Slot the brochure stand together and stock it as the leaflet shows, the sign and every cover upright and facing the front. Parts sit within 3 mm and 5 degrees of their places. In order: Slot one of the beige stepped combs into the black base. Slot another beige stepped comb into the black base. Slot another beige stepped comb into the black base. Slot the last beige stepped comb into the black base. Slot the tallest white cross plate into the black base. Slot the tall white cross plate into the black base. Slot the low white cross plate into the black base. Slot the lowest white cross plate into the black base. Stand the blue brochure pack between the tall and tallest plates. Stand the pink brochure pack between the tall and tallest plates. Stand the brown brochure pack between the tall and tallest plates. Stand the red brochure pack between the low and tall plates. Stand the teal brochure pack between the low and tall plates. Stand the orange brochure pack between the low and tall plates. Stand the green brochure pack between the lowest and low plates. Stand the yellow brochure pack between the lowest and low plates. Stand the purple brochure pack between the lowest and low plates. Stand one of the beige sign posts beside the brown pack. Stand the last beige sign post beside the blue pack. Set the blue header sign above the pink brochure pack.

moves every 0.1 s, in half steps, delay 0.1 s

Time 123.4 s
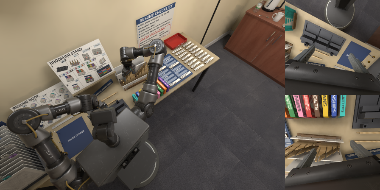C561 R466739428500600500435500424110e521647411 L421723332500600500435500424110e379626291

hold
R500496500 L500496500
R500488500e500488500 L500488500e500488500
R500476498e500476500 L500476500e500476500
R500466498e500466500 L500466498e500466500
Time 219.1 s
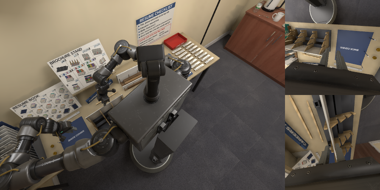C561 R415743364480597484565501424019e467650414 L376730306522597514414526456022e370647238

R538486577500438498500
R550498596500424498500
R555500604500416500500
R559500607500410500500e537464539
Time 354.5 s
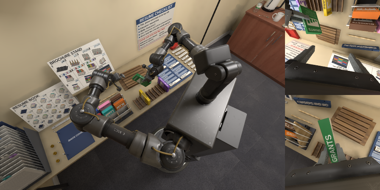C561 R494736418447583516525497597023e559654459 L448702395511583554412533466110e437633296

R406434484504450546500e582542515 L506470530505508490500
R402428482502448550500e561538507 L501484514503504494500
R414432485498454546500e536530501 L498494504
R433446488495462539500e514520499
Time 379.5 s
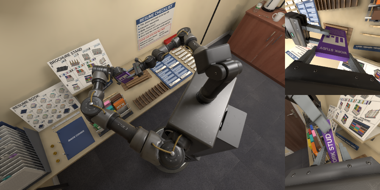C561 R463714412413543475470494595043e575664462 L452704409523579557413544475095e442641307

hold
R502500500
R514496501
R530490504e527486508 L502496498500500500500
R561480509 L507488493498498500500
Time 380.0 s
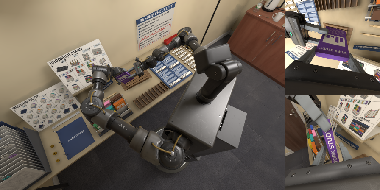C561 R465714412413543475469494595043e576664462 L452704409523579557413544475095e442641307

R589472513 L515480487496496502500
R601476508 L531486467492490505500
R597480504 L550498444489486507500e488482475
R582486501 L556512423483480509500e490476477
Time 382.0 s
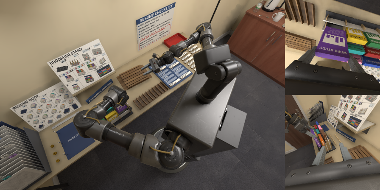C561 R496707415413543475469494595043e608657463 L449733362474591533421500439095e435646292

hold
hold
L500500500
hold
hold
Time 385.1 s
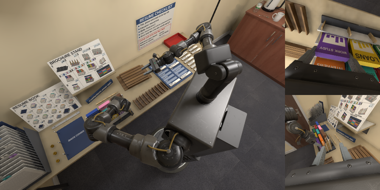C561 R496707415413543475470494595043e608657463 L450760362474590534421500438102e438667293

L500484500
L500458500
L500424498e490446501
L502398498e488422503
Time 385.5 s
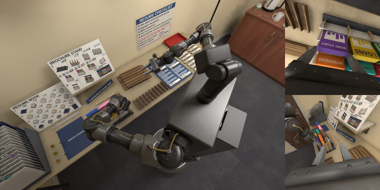C561 R496707415413543475470494595043e608657463 L450754363474590534421500438098e437664293

L502382500e488410503
L502384500504502496500e489414485
L500388500509506491500
L502404498517510485500
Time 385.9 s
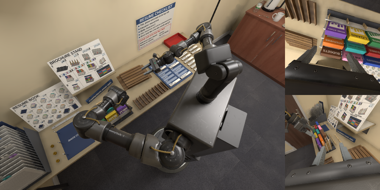C561 R496707415413543475470494595043e608657463 L450729363476590537421503439098e435646291

L502412498526514478500
L502432498526512478500
L502454498519508484500
L502476502511506491500
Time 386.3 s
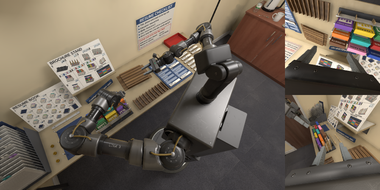C561 R496707415413543475469494595043e608657463 L450712362491584553418524448098e430640273

hold
hold
L500500500
hold
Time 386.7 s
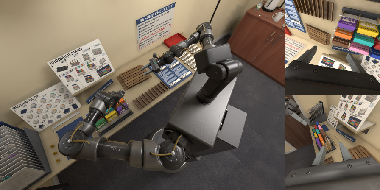C561 R496707415413543475470494595043e608657463 L451710363495583556417528451098e430641269

hold
hold
L500500500
L500500500
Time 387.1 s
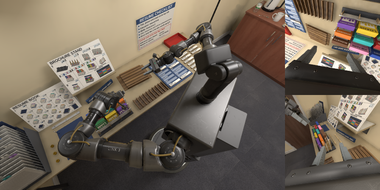C561 R496707415413543475470494595043e608657463 L450710362495583556417528451098e430641268

hold
hold
B501500500
B508500502
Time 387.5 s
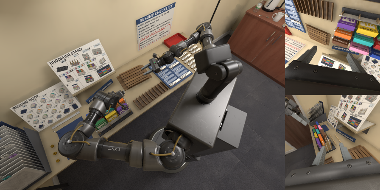C561 R496707415413543475470494595043e608657463 L450710362495583556417528451098e430641268

B520500507
B535500512
B546501516
B554501519
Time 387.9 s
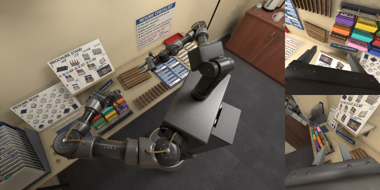C561 R485706418413542473467493594043e598657468 L441709364493583556419527449098e423641270

B557501519
B557501518
B553501517
B544501514
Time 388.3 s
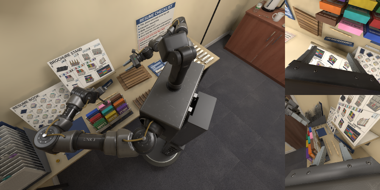C561 R455707426416543468462494592043e567657482 L415710370490583555422528444098e404641274

B533500510
B519500505
B506500505
R512492495500500502500 B500500513
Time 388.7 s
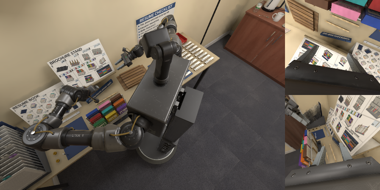C561 R441708430417543466459494591043e549657489 L402711372489583555424528442098e393641276

B499500525
R500498496 L500498494 B499500538
B500500551
R490504497 B500500561
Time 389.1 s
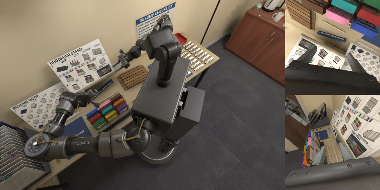C561 R435707421420542458451494587043e538657490 L401710360484583553429527435098e397641266

B500500568
L504498496 B500500571
B500500573
B500500571
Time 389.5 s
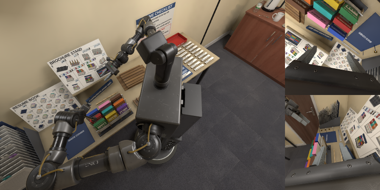C561 R417707398430543442434494575043e505657488 L396710331473583549444528422098e412641240

B500500568
B500500562
B500500552
B500500540
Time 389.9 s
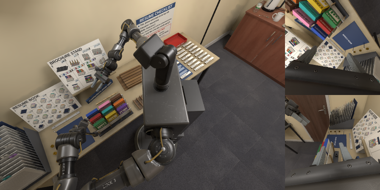C561 R405707373443543430420494560043e472657479 L398710304464583543461528412098e434641217

B500500529
R502498504 L502498504 B500500515
R500500506 L499500506
hold
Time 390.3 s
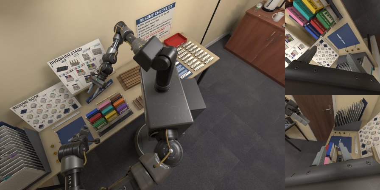C561 R403707364449543426416494554043e459657473 L401710294461583540467528410098e444641208

hold
hold
hold
R502504502500502500486
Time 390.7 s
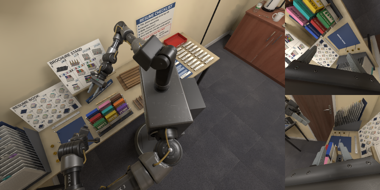C561 R403707365448543426416494554043e459657473 L401710295461583540467528410098e444641209

R505514508
R514536521502506498500
R521558534504510496500
R530580546503514494500
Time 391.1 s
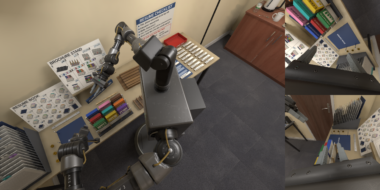C561 R405713368446544428418494557029e461658474 L401710295461583540467528410098e444641209

R535592553505518492500
R539600557505520492500
R537602557503518492500
R537604559503518492500e518534499
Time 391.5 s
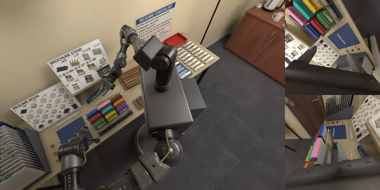C561 R412733380440550437426497567029e468665476 L401710295461583540467528410098e444641209

R537604559505520492500e509536493
R535608555505518492500
R532612550503516494500
R525612538502514496500
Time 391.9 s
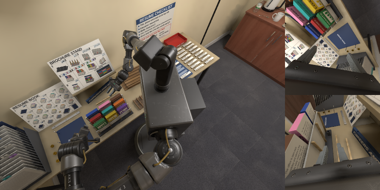C561 R420757392436555447435499576029e471673475 L401710295461583540467528410098e444641209

R518608525502510496500
R509592511
R502570504e490546471
R500544502
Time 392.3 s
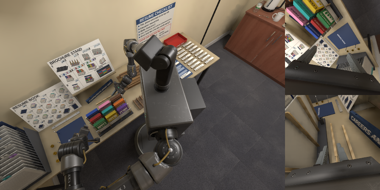C561 R423778397434557451440500580029e471687469 L401710295461583540467528410098e444641209

R500522500
R500508500
hold
hold
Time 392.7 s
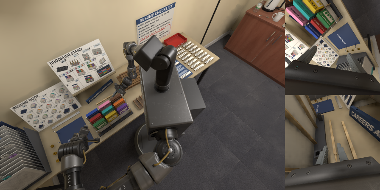C561 R423783397434557451440500580029e470691466 L401710295461583540467528410098e444641209

hold
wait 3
R500510500
R498524498
R498540498
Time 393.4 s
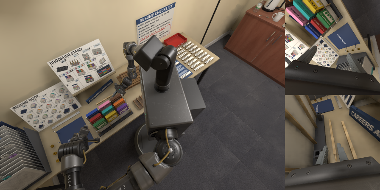C561 R423784397434557451440500580029e470692465 L401710295461583540467528410098e444641209

R500548500
R502540500
R502526500
R500512500
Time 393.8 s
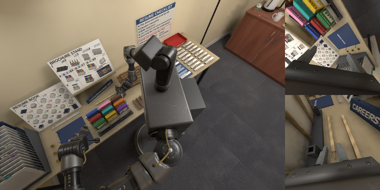C561 R423793397434557451440500580029e470698461 L401710295461583540467528410098e444641209

hold
hold
R500500498500500500470
hold
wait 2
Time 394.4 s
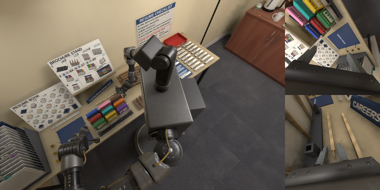C561 R423794397434557451440500580028e470700460 L401710295461583540467528410098e444641209

hold
hold
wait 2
R500490500
R500478500
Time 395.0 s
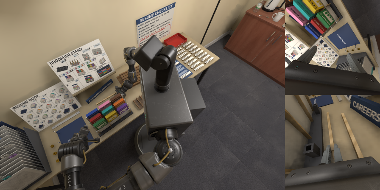C561 R423794397434557451440500580010e470700460 L401710295461583540467528410098e444641209

R500450500
R500422502e497442538
R500398500e500426546
R500388500e508422548
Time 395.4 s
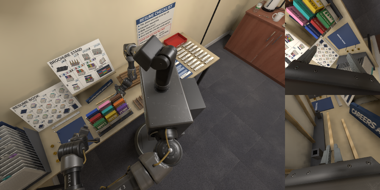C561 R423784397434558451440500580010e470692465 L401710295461583540467528410098e444641209

R502392500500500498500
R502402500501498494500
R504416500506494481500
R508434501511492469500
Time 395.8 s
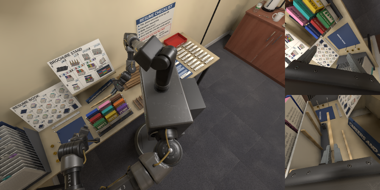C561 R423761397436560452440500580010e473675475 L401710295461583540467528410098e444641209

R510446505517492460500
R513452507519492458500
R513454511521492458500
R515452511522492456500
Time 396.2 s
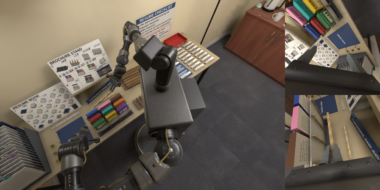C561 R425748398456578456436508577010e474659480 L401710295461583540467528410098e444641209

R515446513526490452500
R513442517530490449500e402452454
R516432519535490443500
R520418518541488434500e375420416
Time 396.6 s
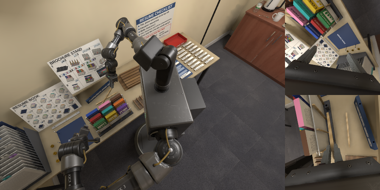C561 R429736400489594469435516574010e461650474 L401710295461583540467528410098e444641209

R520418518541488438500e386410405
R515428515538490447500e406410405
R513462511527494462500e433438419
R508502505516496479500e455470442
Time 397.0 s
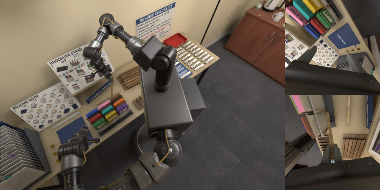C561 R433720404532595497437523574010e438633457 L400710295461583540467528410098e444641209

R504534504507498489500e471494462
R500550504e480512478
R498544502
R500526498
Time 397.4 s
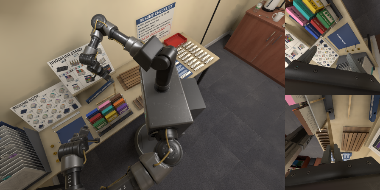C561 R434725405542591505438524575010e431630448 L401710295461583540467528410098e444641209

R500510498
hold
hold
hold
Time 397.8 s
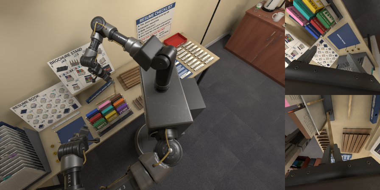C561 R434728405541591505438524575010e430632447 L401710295461583540467528410098e444641209

R500500500
hold
hold
hold
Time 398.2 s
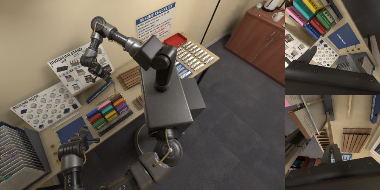C561 R434729405541591505438524575010e430632447 L401710295461583540467528410098e444641209

hold
R502508502
R502514504
R500512504
R500508502
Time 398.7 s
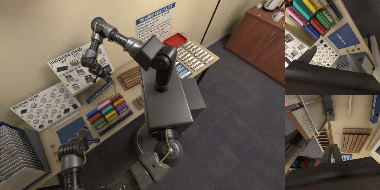C561 R434730406542591505438524575010e430633447 L401710295461583540467528410098e444641209

R500506500
R500502502
R500500504
R503500508
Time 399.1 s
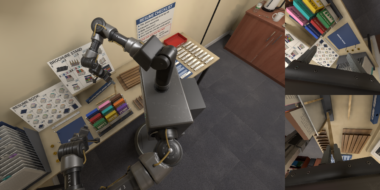C561 R434731406541591505438524575010e430634447 L401710295461583540467528410098e444641209

R503500510
R501500508502500500500
R500498496508502499500
R500494480516502499500
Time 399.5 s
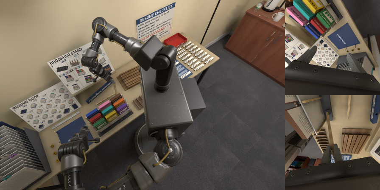C561 R435731408541591505438524575011e431634449 L401710295461583540467528410098e444641209

R497492462524500498500
R494492448528500496500
R491496441530500496500e440482379
R491498441528500496500e449482372
